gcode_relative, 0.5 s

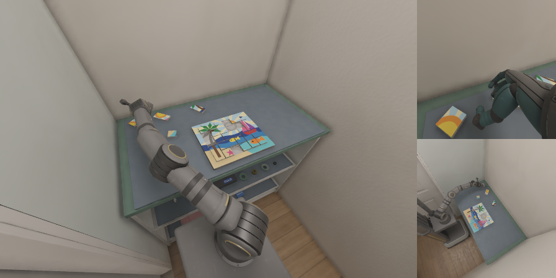R 746 173 70, 47 41 -78, 65 -76 0, 30, tips 13 10 91, 13 68 92, 6 36 62. Base. Camera 12 127 584, 61 -28 -74, -41 -91 0

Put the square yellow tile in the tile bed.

G91 G1 X2.0 Y3.0 Z-1.2 A0.0 B-0.1 C-0.5 S29.3
